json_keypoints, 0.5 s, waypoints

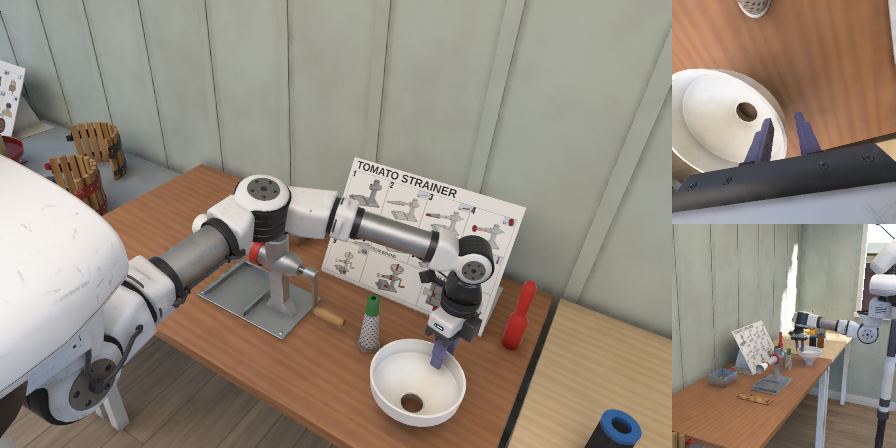R 724 -331 89, -11 3 -99, 97 -22 -11, 30. Base. Camera 78 -457 814, 71 41 -57, 52 -85 4
{"arm": {"points": [737.2, -334.4, 208.6, 699.7, -325.5, 92.2, 748.2, -336.4, 86.5]}, "base": [0.0, 0.0, 0.000]}

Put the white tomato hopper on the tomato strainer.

{"arm": {"points": [737.2, -334.4, 208.6, 714.2, -328.8, 90.5, 733.7, -333.1, 88.2]}}
